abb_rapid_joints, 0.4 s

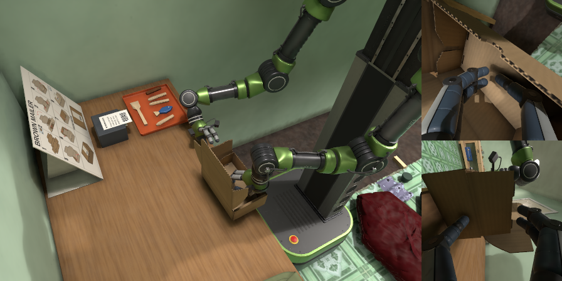R joints 17 12 69 52 -97 -106, 519 -127 93, 4 100 7, 0 -7 100, 84, tips 0 -50 146, 12 52 147, -12 51 146. L joints -21 4 96 -2 -103 -44, 496 9 25, 26 -53 -80, -36 72 -59, 11, tips 0 14 145, 12 -13 147, -12 -14 147. Torso joints 652. Base. Camera 915 514 1019, -33 -56 -76, -88 46 5
T_ROB_R: MoveAbsJ [17.1,12.3,69.5,51.8,-97.1,-105.6], vmax, fine, tool0;
T_ROB_R: g_MoveTo 84.3;
T_ROB_R: Set_thumb [0.0,-49.8,146.0];
T_ROB_R: Set_index [11.5,51.9,146.6];
T_ROB_R: Set_middle [-11.5,51.3,146.2];
T_ROB_L: MoveAbsJ [-20.5,4.0,96.3,-2.3,-102.9,-43.5], vmax, fine, tool0;
T_ROB_L: g_MoveTo 10.6;
T_ROB_L: Set_thumb [0.0,14.4,145.1];
T_ROB_L: Set_index [11.5,-13.2,146.8];
T_ROB_L: Set_middle [-11.5,-13.6,146.7];
Set_torso [651.7];
Set_base [0.0,0.0,0.0];

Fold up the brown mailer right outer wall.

T_ROB_R: MoveAbsJ [16.8,12.8,68.6,51.2,-97.4,-106.3], vmax, fine, tool0;
T_ROB_R: g_MoveTo 73.7;
T_ROB_R: Set_thumb [0.0,-42.3,145.6];
T_ROB_R: Set_index [11.5,43.9,146.6];
T_ROB_R: Set_middle [-11.5,42.3,146.7];
T_ROB_L: MoveAbsJ [-20.4,4.0,94.9,-2.4,-102.1,-43.5], vmax, fine, tool0;
T_ROB_L: g_MoveTo 39.6;
T_ROB_L: Set_thumb [0.0,43.7,149.6];
T_ROB_L: Set_index [11.5,-13.6,146.3];
T_ROB_L: Set_middle [-11.5,-13.3,146.6];
Set_torso [650.9];
Set_base [0.0,0.1,0.0];
